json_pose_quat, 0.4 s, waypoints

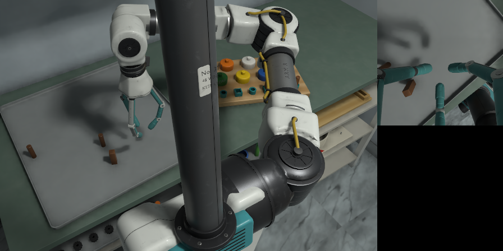R 475 -79 102, 0 -1 -100, -96 -29 1, 30, tips 0 -21 199, 19 11 199, -19 11 199. Base. Camera -164 134 836, 59 -33 -74, -49 -87 0
{"arm": {"position": [0.475, -0.079, 0.102], "rotation": [0.003, 0.805, -0.594, 0.000], "gripper": 0.030, "thumb": [0.000, -0.021, 0.199], "index": [0.019, 0.011, 0.199], "middle": [-0.019, 0.011, 0.199]}, "base": [0.000, 0.000, 0.000]}

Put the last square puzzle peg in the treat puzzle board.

{"arm": {"position": [0.478, 0.019, 0.082], "rotation": [0.001, 0.840, -0.542, -0.001], "gripper": 0.031, "index": [0.019, 0.010, 0.199]}}
